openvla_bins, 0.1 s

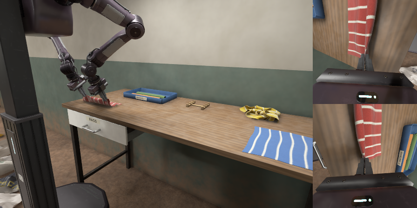R -321 -33 1143, 26 74 62, 49 -65 58, 2. L -493 -65 1254, 25 74 62, -49 65 -58, 2. Base. Camera 1202, 0 -96 -28

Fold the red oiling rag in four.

126 133 126 131 129 125 0 126 132 126 131 129 125 0 128 128 128
